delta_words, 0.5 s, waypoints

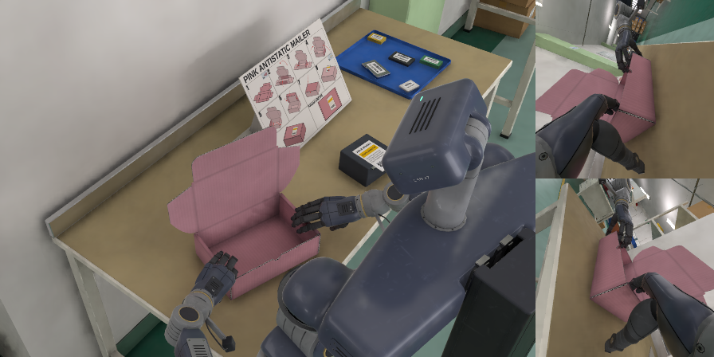R 132 1190 1047, -50 81 31, -85 -38 -36, 96, tips 15 -13 122, 20 92 127, 4 106 125, -12 107 122, -28 105 102. L -110 1191 869, -15 78 61, -63 41 -66, 96, tips 15 12 123, 20 -92 127, 4 -106 126, -13 -107 121, -28 -104 102. Base. Camera 1241, 0 69 72, 100 -1 0

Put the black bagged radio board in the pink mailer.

R left 7 up 40 near 2 tipaway 0t500500500i501513497m500500500r500499499l500500500 L right 5 up 40 away 6 tipaway 0t500500500i501487497m500500500r500500500l500500500 B500500500
